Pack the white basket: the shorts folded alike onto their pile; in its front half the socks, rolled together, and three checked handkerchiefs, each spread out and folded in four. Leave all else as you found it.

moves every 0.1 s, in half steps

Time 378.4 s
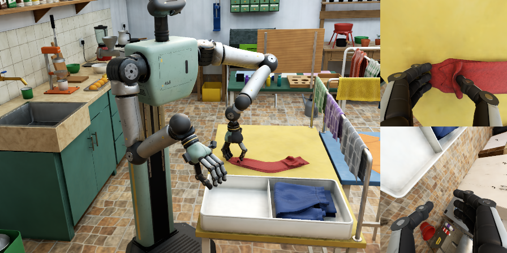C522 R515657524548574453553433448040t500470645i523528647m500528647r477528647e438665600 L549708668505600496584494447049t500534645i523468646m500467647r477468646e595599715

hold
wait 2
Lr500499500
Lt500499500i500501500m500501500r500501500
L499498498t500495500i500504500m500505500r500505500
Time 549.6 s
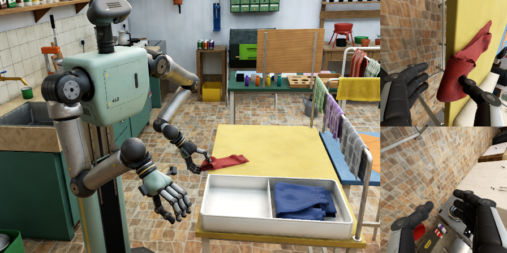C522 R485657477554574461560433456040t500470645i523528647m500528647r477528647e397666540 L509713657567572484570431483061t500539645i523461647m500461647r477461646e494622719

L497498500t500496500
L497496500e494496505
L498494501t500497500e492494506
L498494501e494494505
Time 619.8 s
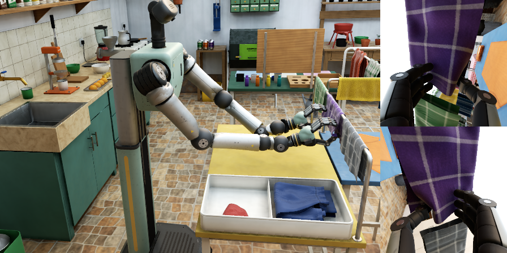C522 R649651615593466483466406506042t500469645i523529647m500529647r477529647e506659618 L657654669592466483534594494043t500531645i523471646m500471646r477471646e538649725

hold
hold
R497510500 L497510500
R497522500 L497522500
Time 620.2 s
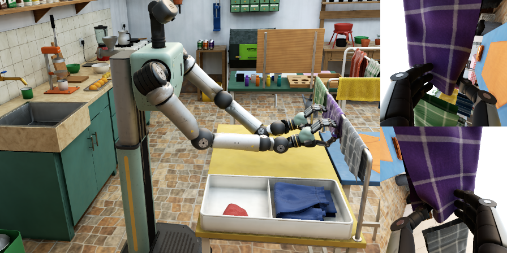C522 R649653615593466483467406506042t500469645i523529647m500529647r477529647e506658618 L658656669592466483534594494043t500531645i523471646m500471646r477471646e538649724

R497524500 L497524500
R499520498 L497520500
R499516498 L496516498
R497514500 L496514501500498500500
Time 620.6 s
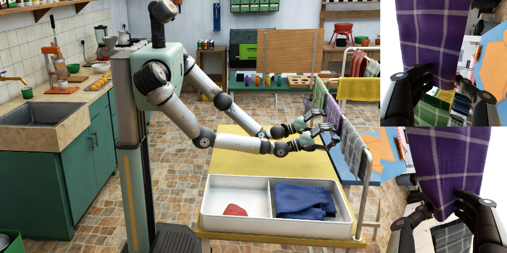C522 R649658615592466483466406506042t500469645i523529647m500529647r477529647e507657618 L658661669592466483534594494043t500531645i523471646m500471646r477471646e536650719

R497512500502498499500 L497510500
R499506498 L498506501
R500502497500500500500 L502500499
R503500500 L503498500
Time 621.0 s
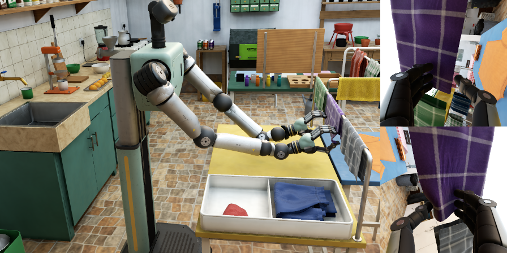C522 R649660614592466484466406506042t500469645i523529647m500529647r477529647e508657618 L658662669592466484534594494043t500531645i523471646m500471646r477471646e536650715

R506498501 L504496499
R507496499 L506498498
R503498497
L497496500
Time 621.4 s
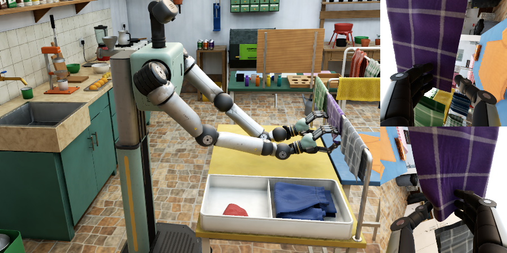C522 R651660614592466484466406506042t500469645i523529647m500529647r477529647e510655619 L660663669593466484534594494043t500531645i523471646m500471646r477471646e536648711

hold
hold
L496496501
hold
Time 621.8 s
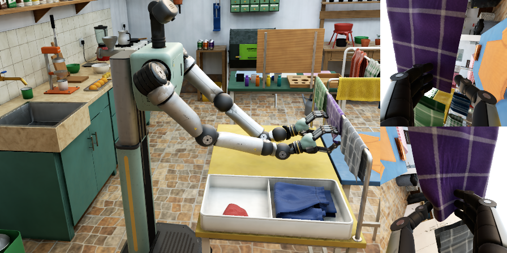C522 R651660614593466484466406506042t500469645i523529647m500529647r477529647e510655619 L660663669593466484534594494043t500531645i523471646m500471646r477471646e536648711

R497494500 L497492500
R497488500 L496488501
R496486501 L494484502
R496486501 L494486502
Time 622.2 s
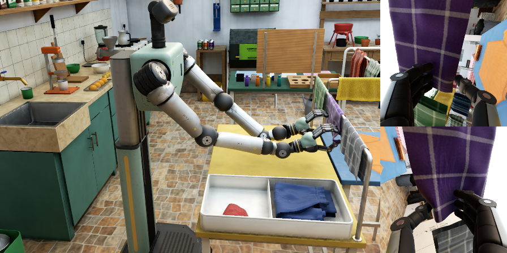C522 R651658614592466484466406506042t500469645i523529647m500529647r477529647e510655618 L660661669593466484534594494043t500531645i523471646m500471646r477471646e537649713

R497488500 L495486504
R497486500 L496488501
R494488499 L496488501
R492492499 L490490500
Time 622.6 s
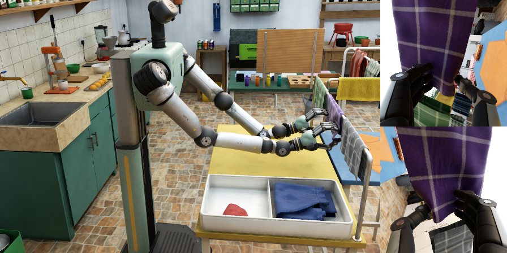C522 R651656614593466484466406506042t500469645i523529647m500529647r477529647e509656618 L660659669593466484534594494043t500531645i523471646m500471646r477471646e537649717

R488492502 L486490501
R484490503 L483490504
R480490503 L481490505
R478494502 L480492503e501498520
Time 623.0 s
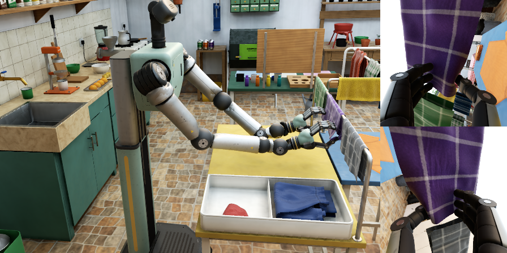C522 R648654615593466484466406506042t500469645i523529647m500529647r477529647e505659618 L656658670593466484534594494043t500531645i523471646m500471646r477471646e536650722

R480492501 L481492502
R481492502 L483490504500500500500
R484492503 L483490501
R484490503 L484490503
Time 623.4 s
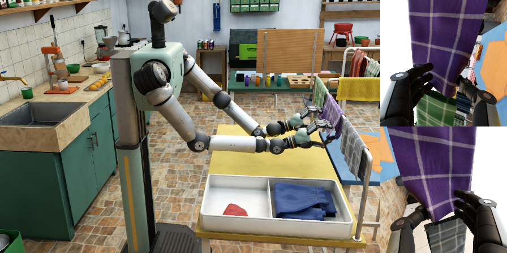C522 R644653616593466484466406506042t500469645i523529647m500529647r477529647e501661618 L653656670593466484533594494043t500531645i523471646m500471646r477471646e536650728

R484488503 L484490503
R486490501 L484488503
R486490501 L486488501
R486488501 L486488501
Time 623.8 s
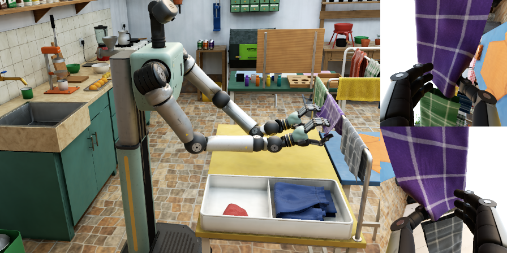C522 R641651616593466484466406506042t500469645i523529647m500529647r477529647e498663618 L650654671593466484533594494043t500531645i523471646m500471646r477471646e535651732

R488490502 L488490502
R493494501
hold
hold
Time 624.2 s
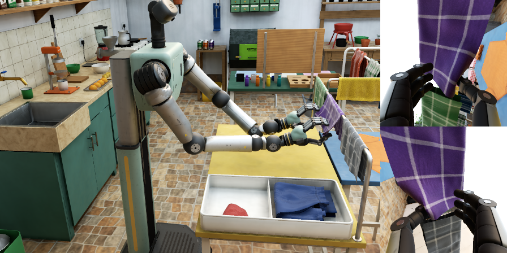C522 R641650616593466484466406506042t500469645i523529647m500529647r477529647e497664618 L649654671593466484533594494043t500531645i523471646m500471646r477471646e535651733

hold
hold
hold
hold
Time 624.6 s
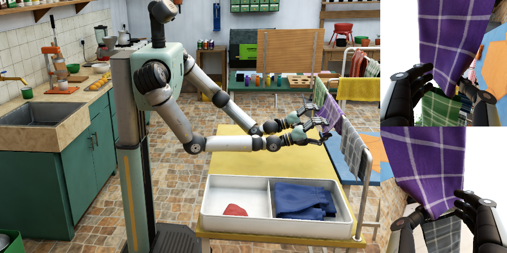C522 R641650616593466484466406506042t500469645i523529647m500529647r477529647e497664618 L649654671593466484534594494043t500531645i523471646m500471646r477471646e535651733

hold
hold
hold
hold
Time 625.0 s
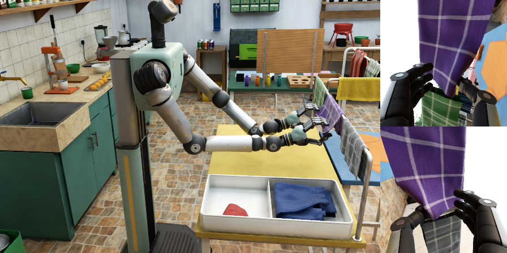C522 R641650616592466484466406506042t500469645i523529647m500529647r477529647e497664618 L649654671593466484534594494043t500531645i523471646m500471646r477471646e535651733

hold
hold
R490500500 L490498500
R484502503 L484498503
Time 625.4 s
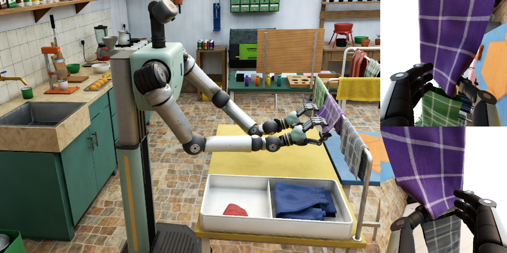C522 R640651616592466484466406506042t500469645i523529647m500529647r477529647e496664618 L648654671593466484533594494043t500531645i523471646m500471646r477471646e535651733

R481502502 L483498504
R481502502 L483498504
R481504502 L481500502
R481504502 L483500501
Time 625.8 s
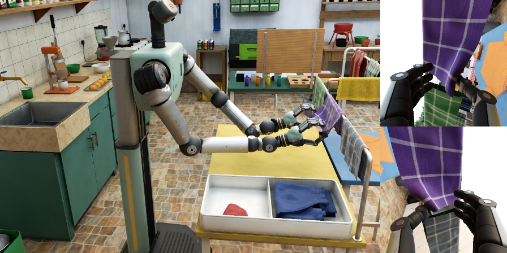C522 R636652617593466484466406506042t500469645i523529647m500529647r477529647e493666618 L645654672593466484533594494043t500531645i523471646m500471646r477471646e533652736

R481504502 L484498503
R483502501 L484498503
R481502502 L483498501
R481504502 L481498502
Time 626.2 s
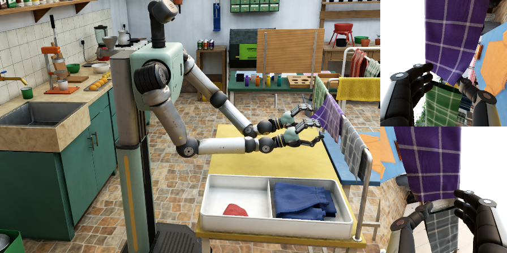C522 R632653618593466484466406506042t500469645i523529647m500529647r477529647e489668618 L642654672593466484534594494043t500531645i523471646m500471646r477471646e532653738

R483504504 L483500504
R484502503 L484500503
R488500502
hold
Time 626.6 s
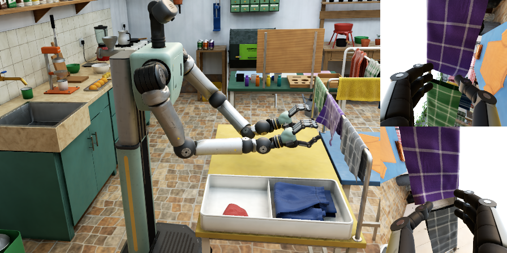C522 R630653618593466484466406506042t500469645i523529647m500529647r477529647e487669618 L639654673593466484533594494043t500531645i523471646m500471646r477471646e531654740

hold
hold
hold
hold
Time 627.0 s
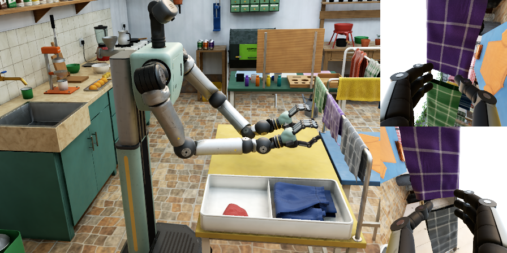C522 R630654618592466484466406506042t500469645i523529647m500529647r477529647e487669618 L639654673593466484534594494043t500531645i523471646m500471646r477471646e531654740

hold
hold
hold
hold
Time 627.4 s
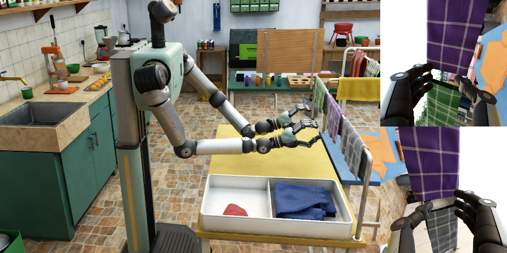C522 R630653618592466484466406506042t500469645i523529647m500529647r477529647e487669618 L639654673593466484534594494043t500531645i523471646m500471646r477471646e531654740

hold
hold
hold
hold
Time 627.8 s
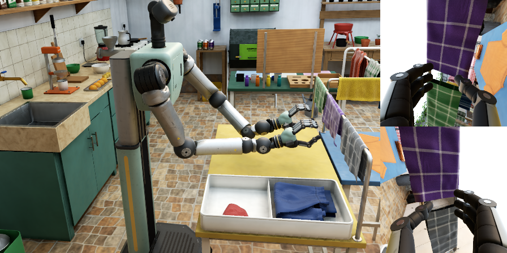C522 R630653618592466484466406506042t500469645i523529647m500529647r477529647e487669618 L639654673593466484534594494043t500531645i523471646m500471646r477471646e531654740

hold
hold
hold
hold
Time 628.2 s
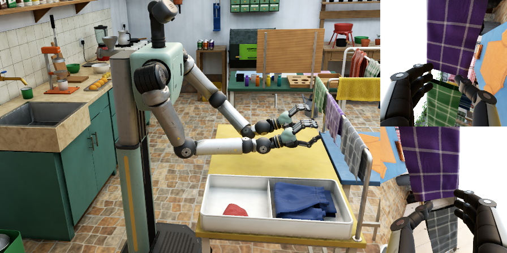C522 R630653618592466484466406506042t500469645i523529647m500529647r477529647e487669618 L639654673593466484534594494043t500531645i523471646m500471646r477471646e531654740

hold
hold
hold
hold
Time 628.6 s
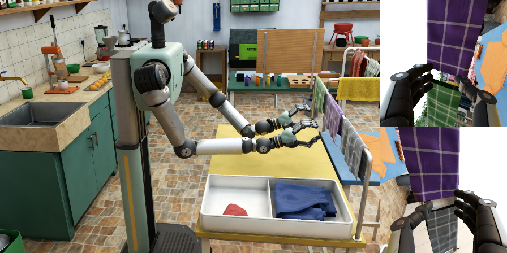C522 R630653618592466484466406506042t500469645i523529647m500529647r477529647e487669618 L639654673593466484534594494043t500531645i523471646m500471646r477471646e531654740

hold
hold
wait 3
R503506500t500497500i500503500m500503500r500503500 L502504499t500502500i500497500m500498500r500497500
R508514501t500494500i500506500m500506500r500506500 L507510499t500506500i500494500m500494500r500494500
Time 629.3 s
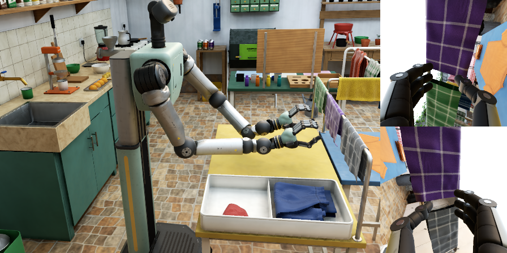C522 R631655618593466484466406506044t500468645i523530647m500530647r477530647e487669618 L640655673593466484534594494044t500532645i523470646m500470646r477470646e531654739

R513516500t500491500i500509500m500509500r500509500 L512514498t500509500i500491500m500491500r500491500
R513516500t500490500i500510500m500510500r500510500 L513514500t500510500i500490500m500490500r500490500
R511516501498500501500 L511512501
R510514500 L509512498
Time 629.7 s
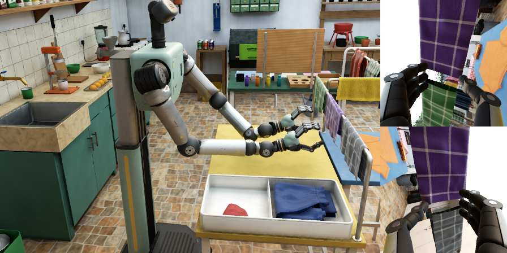C522 R634659619593466484466406506063t500459645i523540647m500540647r477540647e491667619 L643659673593466484534594494063t500541645i523460646m500460646r477460647e531654736

R510516500 L509512498
R511516501 L510512500
R511514501 L513512500
R511516501 L513514500
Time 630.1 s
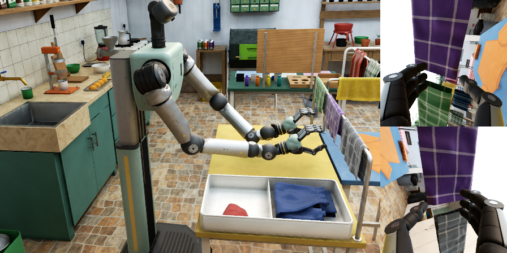C522 R637662619593466484466406506065t500458645i523541647m500541647r477541647e495665620 L646662673593466484534594494065t500542645i523459646m500459646r477459646e532654732

R511516501 L510512500
R511514501 L507512499
L503506500
R500500500 L500500500500502500500
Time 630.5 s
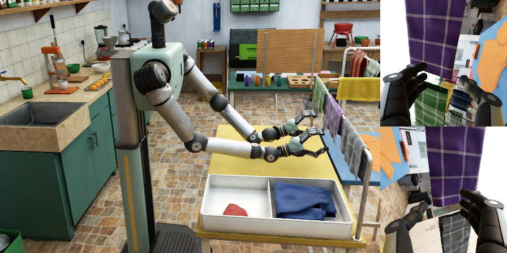C522 R639665619593466484466406506065t500458645i523541647m500541647r477541647e498663620 L648665673593466484534594494065t500542645i523459646m500459646r477459646e532654728

hold
L497498500
hold
hold
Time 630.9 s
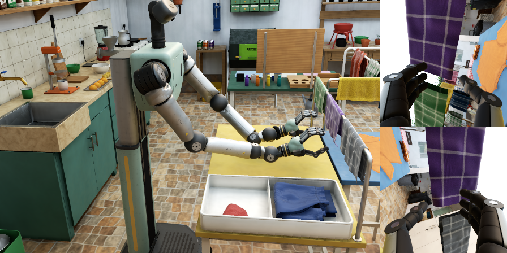C522 R639665619593466484467406506065t500458645i523541647m500541647r477541647e498663621 L648665673592466483534594494065t500542645i523459646m500459646r477459646e532654728

R497496500 L497496500e508498501
Re502516496 Le512506508
Re501526494 Le508516514
Re499532496 Le508522517
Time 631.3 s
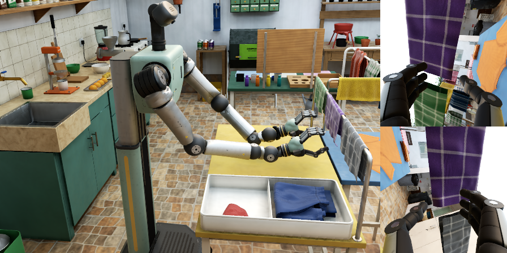C522 R639665620593466484467406506065t500458645i523541647m500541647r477541647e498666620 L648665673593466483534594494065t500542645i523459646m500459646r477459646e533656730

Re499534498 Le508524517
Re500532497 Le507522515
R496498498e502524499 L497498500e508518509
Re503514500 Le504510502
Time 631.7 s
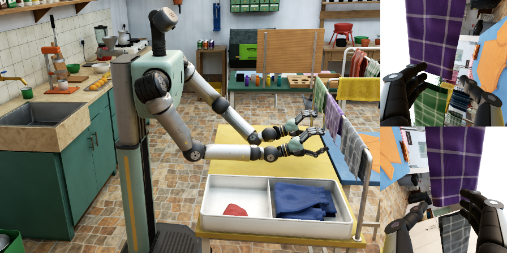C522 R639665619593466484467406506065t500458645i523541647m500541647r477541647e496673619 L648665673593466483534594494065t500542645i523459646m500459646r477459646e535661735

hold
hold
hold
hold
R511498494499500496500 L512496498499500496500
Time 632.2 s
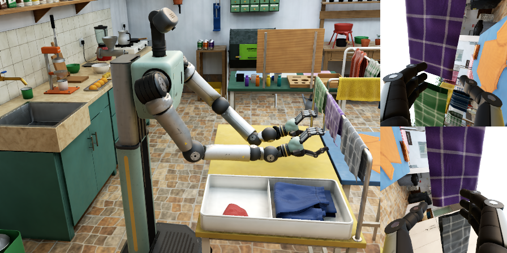C522 R639665619593466484466406506065t500458645i523541647m500541647r477541647e496674619 L649664673592465483534594494065t500542645i523459646m500459646r477459646e535661735

R525498490498500491500 L526494497498500491500
R530498486498500488500 L530494496498498488500
R527498489500500490500 L526494497498498488500
R522494490500500490500 L522492498498500491500
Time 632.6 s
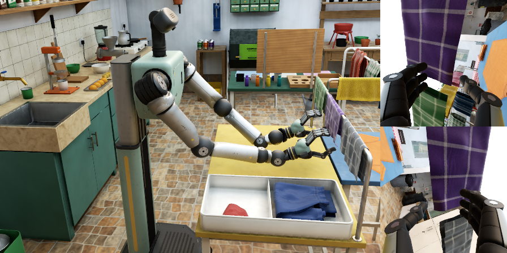C522 R645665617590459484460409507065t500458645i523541647m500541647r477541647e505668619 L655664672590459484541591493065t500542645i523459646m500459646r477459646e537660723

R518492491498500488500 L517490499498500491500
R516492495498500491500 L514488499498500491500
R513494497499500496500 L509494495501500494500
R510492497 L507492497e503482446
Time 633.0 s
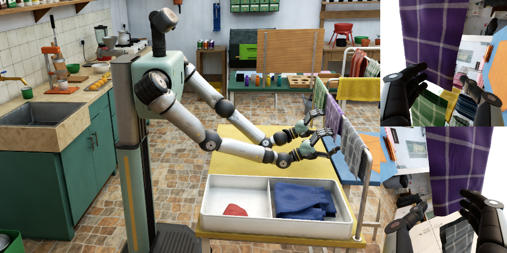C522 R650664616587453485454412508065t500458645i523541647m500541647r477541647e514662620 L659663671587453484546588492065t500542645i523459646m500459646r477459646e538656709

R509490495 L504492499e504486466
R507488497 L504488502e504488479
R506486498 L503488500e504492486
R502488499 L500488500e503496495
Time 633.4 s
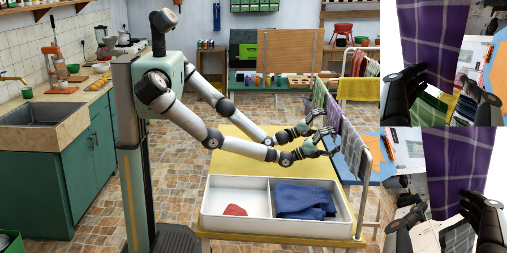C522 R652662615587453485454412508065t500458645i523541647m500541647r477541647e517659619 L661661671587453484546588492065t500542645i523459646m500459646r477459646e539654704

R500488500 L497488503e503500503
R497486500 L496486501e502500509
R497484500 L494486502e502502512
R496486498 L494486502e503506516
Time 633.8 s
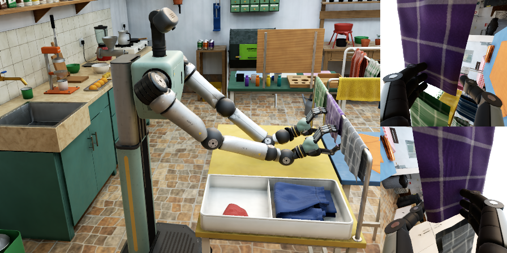C522 R653660615587453485454412508065t500458645i523541647m500541647r477541647e516659619 L661659671587453485546588492065t500542645i523459646m500459646r477459646e539654707

R496486498 L494484502
R496488498 L494484499
R496486501 L496486501
L496490501
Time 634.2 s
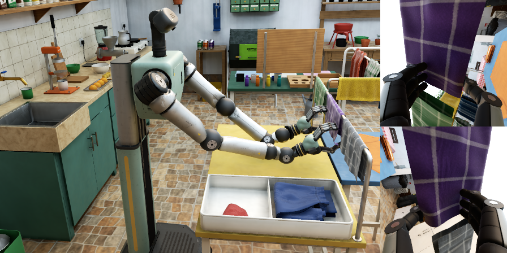C522 R653658615587453485454412508065t500458645i523541647m500541647r477541647e515661619 L661657671587453485546589492065t500542645i523459646m500459646r477459646e540655713

L496492501499500498500
hold
hold
R496496498
hold
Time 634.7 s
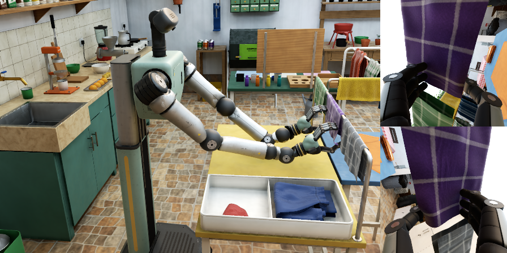C522 R653658615587453485454412508065t500458645i523541647m500541647r477541647e515661619 L661657671587453485546588492065t500542645i523459646m500459646r477459646e540655712

L494496502
L493496503
hold
L496494501
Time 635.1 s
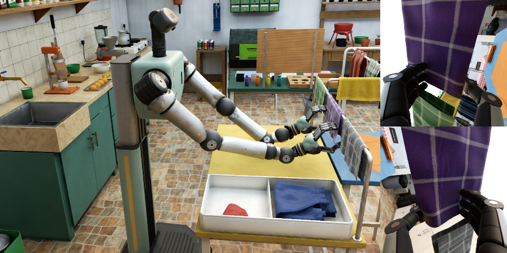C522 R653658615587453485454412508065t500458645i523541647m500541647r477541647e515661619 L661657672587453485546588492065t500542645i523459646m500459646r477459646e540656713

hold
hold
R491496502 L490494500
R484494503 L484494503
R481494502 L481494505
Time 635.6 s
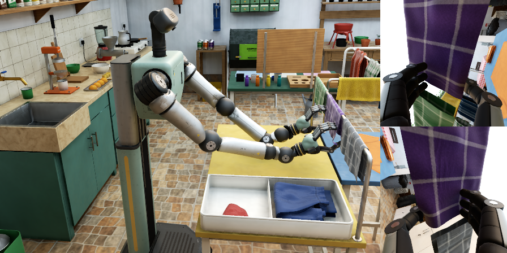C522 R651657616587453485454412508065t500458645i523541647m500541647r477541647e513662619 L660657671587453485546588492065t500542645i523459646m500459646r477459646e539656716

R483496504502500499500 L481494502
R484494503 L483494501
R484496503 L483494501
R484494500 L483494504
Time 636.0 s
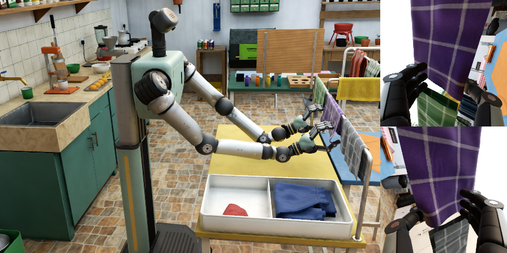C522 R648657616587453484454412508065t500458645i523541647m500541647r477541647e509665619 L656656672587453485546588492065t500542645i523459646m500459646r477459646e538658721

R483494501 L483494504501500502500
R483494504499500498500 L483494501
R484494503 L484494503
R484494500 L484492503
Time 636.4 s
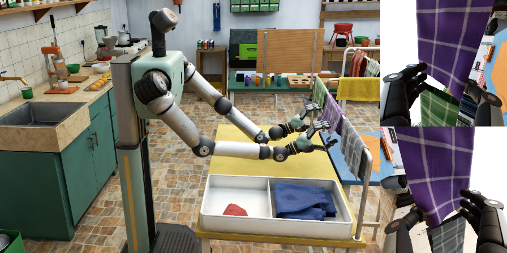C522 R645656617587453485454412508065t500458645i523541647m500541647r477541647e506668619 L653655672587454485546589492065t500542645i523459646m500459646r477459646e537659727

R483494501 L484492503
R484496503 L483492501
R484494503 L484494503
R484492503 L484494503
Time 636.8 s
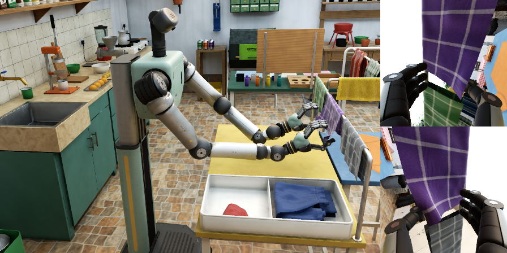C522 R643655617587453484453412508065t500458645i523541647m500541647r477541647e503670618 L651654673587454485546589492065t500542645i523459646m500459646r477459646e537660731

R484492503 L484492503
R486490501 L484492503
R486492501 L486492501
R484494503 L486490501e503496507
